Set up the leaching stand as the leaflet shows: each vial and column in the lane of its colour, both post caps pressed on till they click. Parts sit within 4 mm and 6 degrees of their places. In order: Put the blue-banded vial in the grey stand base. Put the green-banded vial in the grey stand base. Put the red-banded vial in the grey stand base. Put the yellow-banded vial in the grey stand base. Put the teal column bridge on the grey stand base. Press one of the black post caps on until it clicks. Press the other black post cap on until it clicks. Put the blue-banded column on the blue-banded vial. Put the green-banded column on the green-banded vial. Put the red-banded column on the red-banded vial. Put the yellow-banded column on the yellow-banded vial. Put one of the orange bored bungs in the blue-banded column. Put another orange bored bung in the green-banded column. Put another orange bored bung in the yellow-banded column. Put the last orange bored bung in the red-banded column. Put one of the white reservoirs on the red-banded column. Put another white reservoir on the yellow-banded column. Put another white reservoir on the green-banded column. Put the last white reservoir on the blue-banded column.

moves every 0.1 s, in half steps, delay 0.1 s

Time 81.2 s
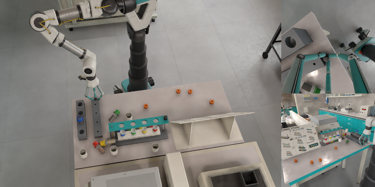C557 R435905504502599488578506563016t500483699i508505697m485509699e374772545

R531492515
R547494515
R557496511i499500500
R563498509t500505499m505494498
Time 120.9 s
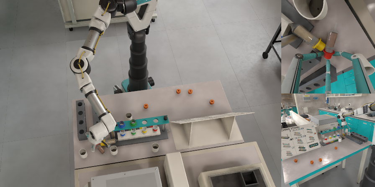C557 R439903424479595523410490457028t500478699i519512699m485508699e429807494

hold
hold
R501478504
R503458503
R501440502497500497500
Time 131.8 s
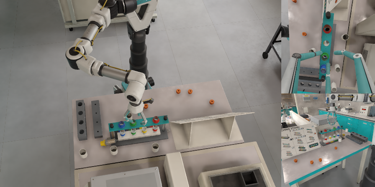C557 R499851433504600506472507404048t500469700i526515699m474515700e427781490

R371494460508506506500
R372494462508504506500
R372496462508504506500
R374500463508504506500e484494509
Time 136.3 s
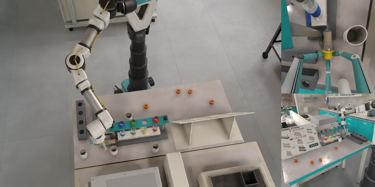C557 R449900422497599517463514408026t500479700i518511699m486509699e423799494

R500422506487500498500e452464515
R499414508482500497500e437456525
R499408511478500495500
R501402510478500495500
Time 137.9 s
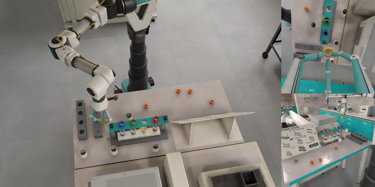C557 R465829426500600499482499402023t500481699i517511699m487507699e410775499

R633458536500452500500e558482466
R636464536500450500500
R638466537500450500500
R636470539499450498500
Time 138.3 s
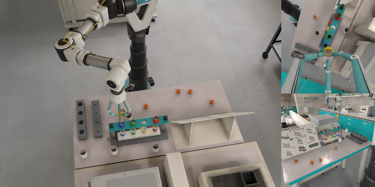C557 R487823431500600499511499401023t500481699i517511699m487507699e421772493

R636484539499450498500
R629504537500454497500
R604544529502462499500
R574580521500474500500e535532486
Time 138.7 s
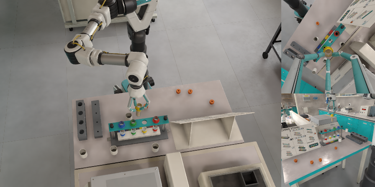C557 R508824437501600499536499407023t500481699i517511699m487507699e433772487

R541598514500484500500e512536495
R518588508499492498500
R505560506
R501532504
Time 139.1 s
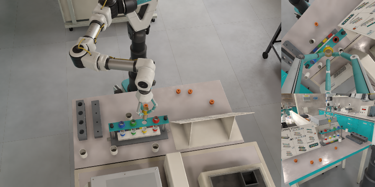C557 R513839438501600500543499410023t500481699i517511699m487507699e435777487

hold
hold
hold
hold
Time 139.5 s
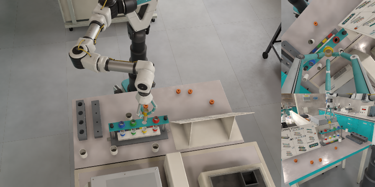C557 R513840438501600499543499410023t500481699i517511699m487507699e434778487

R497500500505500496500
R496502495510500494500
R493506492515500490500
R492510491516500488500
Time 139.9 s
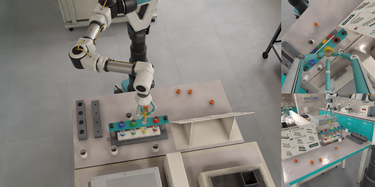C557 R512841437504600504543502410023t500481699i517511699m487507699e434779487

R493522495513500491500
R496532498
R500536503
R503528503
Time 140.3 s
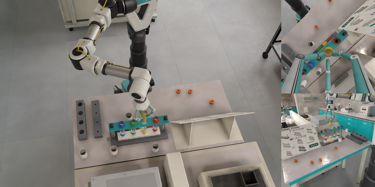C557 R512846437508599510543506410023t500481699i517511699m487507699e434781487

R503520503
R501518504
R501522504
R500526503
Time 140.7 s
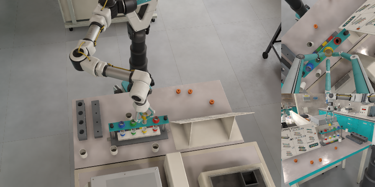C557 R512850437508599510543506410023t500481699i517511699m487507699e434783487

R500532503
R500538503500500500500
R501542504
R503542503
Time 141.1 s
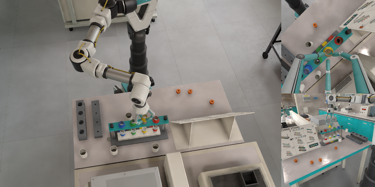C557 R512856437508599510543506410023t500481699i517511699m487507699e434786487

R503538503
R500532503
R500524503
R500516503
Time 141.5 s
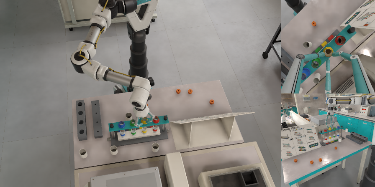C557 R512862437508599510543506410023t500481699i517511699m487507699e434789487

R501510504
hold
hold
hold
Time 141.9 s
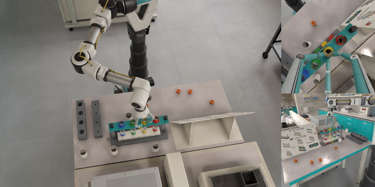C557 R512864437508599510543506410024t500480699i517512699m487507699e434789488

Ri498498499
Rt500501500i499499500
Rt500499500i501500500
Rt500498500i501501500m499501500
Rt500498500i502501500m498501500
Rt500497500i503501500m497502500
Rt500495500i505502500m493504500
Rt500493500i506502500m491505501
Rt500495500m492505501
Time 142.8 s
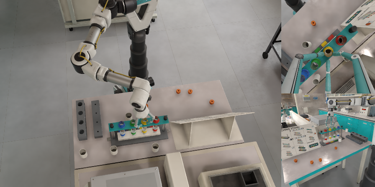C557 R512864437508599510543506410034t500475699i521513699m482510699e434789488

hold
hold
hold
R500474503
R501450504t500499500i501500500m499501500e496474498
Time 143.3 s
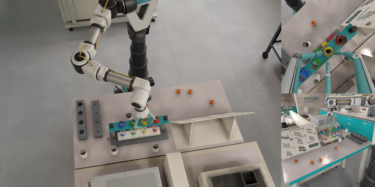C557 R512864437508599510543506410044t500472699i525514700m476514700e434789488

R502418514500498500500
R505406533498496501500
R511434565497492503500
R514482596494486505500
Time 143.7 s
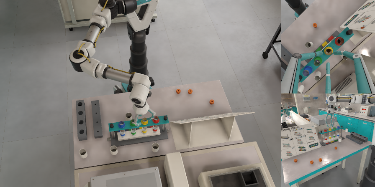C557 R512852439508599510544505410045t500471700i525514700m475515700e432783488

R517526618494484505500
R518550625494482505500
R518560625494482505500
R518564625493482504500e479526513
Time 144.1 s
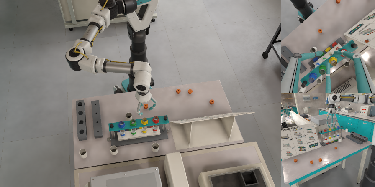C557 R514856457504600506552503415045t500471700i525514700m475515700e427787490

R518566625493482504500e485526510
R518570622494484502500
R514582612495486504500
R514594596495488504500
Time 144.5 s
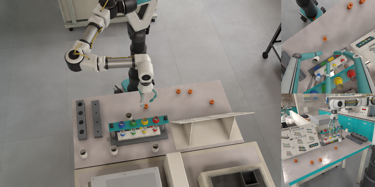C557 R517867477502600502560501420045t500471700i525514700m475515700e426792491

R510610573497490503500
R507618552498492501500
R504608529
R502590514e503538510
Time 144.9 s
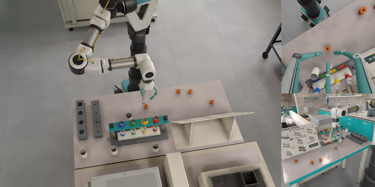C557 R518885488500600500564501423045t500471700i525514700m475515700e428802492

R500558506
R501530504
hold
hold
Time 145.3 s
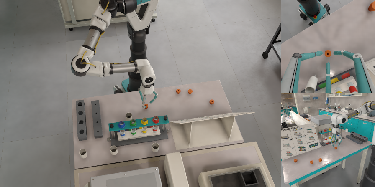C557 R518895489500600500565501424045t500471700i525514700m475515700e429804493

R501500502
hold
hold
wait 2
R500514503
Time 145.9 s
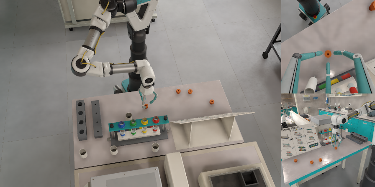C557 R518896488500600500565500424045t500471700i525514700m475515700e429805493

R500532503
R500544503
R501544502
R501532502
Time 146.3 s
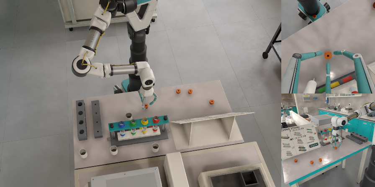C557 R518902488500600501565501424045t500471700i525514700m475515700e430808494

hold
hold
Rt500503500i497499500m502498500
Rt500505500i496498500m504497500
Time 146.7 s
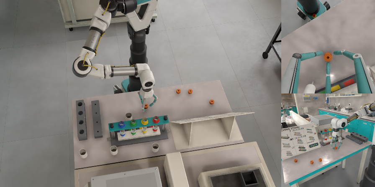C557 R518904488500600500565500424045t500471700i525514700m475515700e430809494

Rt500505500i496498500m504497500
Rt500505500i496497500m505498500
Rt500505500i496497500m505498500
Rt500505500i496497500m504498500
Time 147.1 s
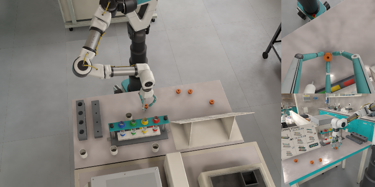C557 R518904488500600500565500424031t500478699i519511699m481511700e430809494

Rt500505500i496498500m504497500
Rt500501500i495498500m500499500
Rt500504498i495497498m505496498
Rt500510496i488493495m513492495
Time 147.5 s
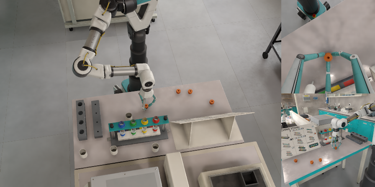C557 R518904488500600500565500424027t500480700i517510700m482510700e430809494

Rt500514495i484491493m518490493
hold
Rt500512497
Ri484490494m517490494
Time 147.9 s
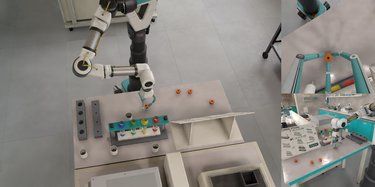C557 R518904488500600500565500424024t500482698i516509699m484510699e430809494

hold
hold
R500474503t500513496i482491494m517489494
R500446503i482491493m517489493
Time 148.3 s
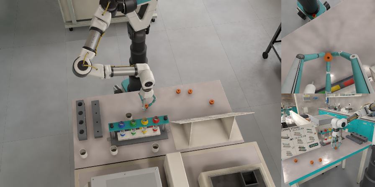C557 R518903488500600500565500424024t500482699i517509699m484510699e430808494

R497412497497498500500t500514495m518489493
R491390489497496500500i482490493e475444492
R475384468494490500500e463434497
R460388447493484501500
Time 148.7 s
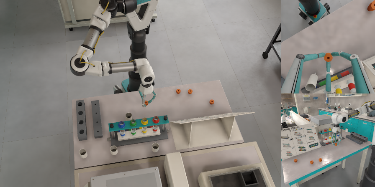C557 R517888486501600498566498425024t500482698i517509699m484510699e426801493

R446402428489478502500
R435414416487474500500
R432424408486472502500
R429428405486472502500
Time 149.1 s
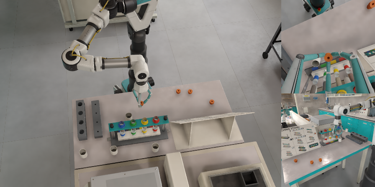C557 R507873472501600492576494435024t500482698i517509699m484510699e417792496

R429428405484470500500
R429428405484470500500
R428428407484472500500i481490493m518487493
R428428407483472502500e454468532
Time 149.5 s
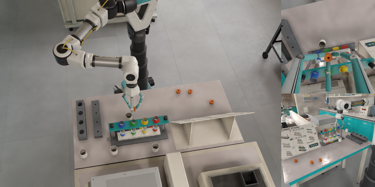C557 R495862456503599484586489450024t500482698i516509699m484510699e408786501

R428428404483472502500e459470530
R432436408486472502500e465476527
R446468428487478500500e470484523
R461502452490484501500e480498517
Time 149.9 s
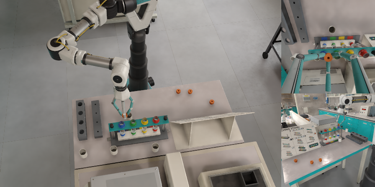C557 R484852440506597477592486465024t500482698i516509699m484510699e402781505

R479518476
R491512489
hold
hold
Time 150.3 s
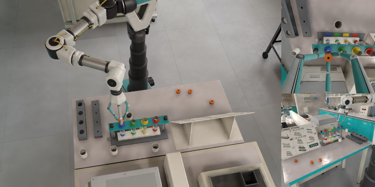C557 R481854436507596474594485469024t500482698i516509699m484510699e401782506

hold
R501500504
R503502503
R503506503501500502500
R503510503t500513497m519488493
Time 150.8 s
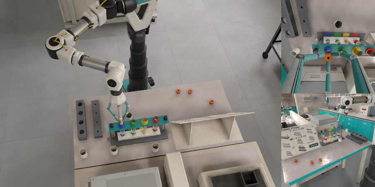C557 R481855436507596474594485469024t500482698i516509699m484510699e401782506

R503510503
R501508504
R501504507
R499502508
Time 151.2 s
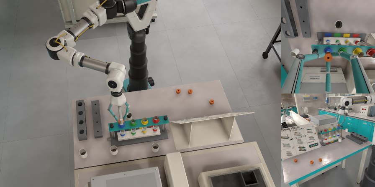C557 R481857436506597475594486468024t500482699i516509699m484510699e401783506

R501500507
R501500504501500502500
R501502502506500500500
R502504496513500502500
